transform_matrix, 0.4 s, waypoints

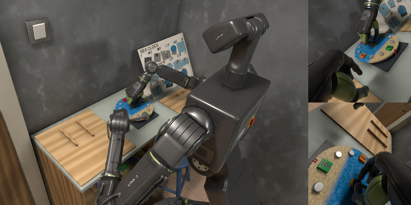R 502 -95 51, 9 -1 -100, 10 100 0, 2, tips 17 33 107, 18 56 109, 7 43 67, -10 41 60, -21 40 54. L 387 81 99, 6 -35 -93, -82 52 -25, 15, tips 15 -26 124, 15 -68 125, 6 -43 74, -10 -41 66, -22 -39 60. Base. Camera -164 679 864, 45 -65 -61, -77 -63 9
right matrix: -0.991 0.099 0.091 0.502 0.098 0.995 -0.007 -0.095 -0.091 0.002 -0.996 0.051; gripper: 0.002; thumb: 0.017 0.033 0.107; index: 0.018 0.056 0.109; middle: 0.007 0.043 0.067; ring: -0.010 0.041 0.060; little: -0.021 0.040 0.054
left matrix: -0.575 -0.816 0.061 0.387 -0.777 0.522 -0.352 0.081 0.255 -0.250 -0.934 0.099; gripper: 0.015; thumb: 0.015 -0.026 0.124; index: 0.015 -0.068 0.125; middle: 0.006 -0.043 0.074; ring: -0.010 -0.041 0.066; little: -0.022 -0.039 0.060
base: 0.000 0.000 0.000

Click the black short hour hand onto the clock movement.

right matrix: -0.991 0.098 0.091 0.502 0.098 0.995 -0.006 -0.095 -0.092 0.003 -0.996 0.051; gripper: 0.000; thumb: 0.017 0.037 0.105; index: 0.019 0.052 0.106; middle: 0.007 0.044 0.067; ring: -0.010 0.042 0.060; little: -0.021 0.041 0.054
left matrix: -0.576 -0.815 0.064 0.387 -0.779 0.524 -0.344 0.080 0.247 -0.248 -0.937 0.099; index: 0.015 -0.067 0.126; middle: 0.006 -0.044 0.074; ring: -0.010 -0.041 0.065
